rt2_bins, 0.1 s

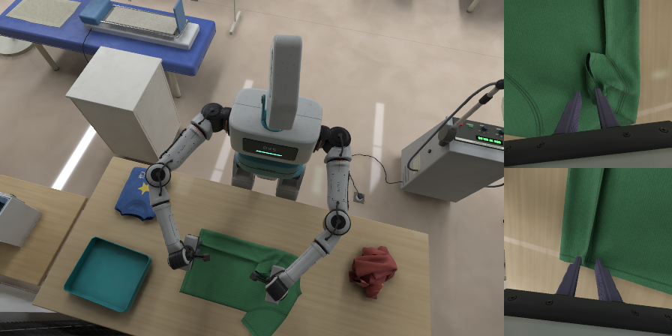R 477 -227 810, -39 2 -92, 92 -3 -39, 30. L 543 123 810, -22 1 -98, -98 3 22, 29. Base. Camera 700 32 2100, -45 -8 -89, -21 98 2

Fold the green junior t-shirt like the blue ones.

0 133 128 128 127 121 128 195 134 128 129 128 122 126 192 128 128 128
